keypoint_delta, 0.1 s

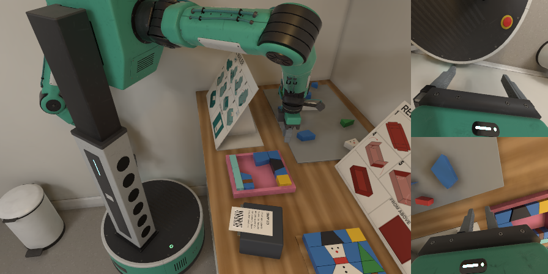R 272 663 794, -1 100 -1, -5 -1 -100, 26. L -520 1126 1123, 0 100 -1, -99 0 -11, 110. Base. Camera 1593, -3 63 77, 100 5 0

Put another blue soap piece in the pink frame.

R531500551481500497519500503 L500500500 B500500500
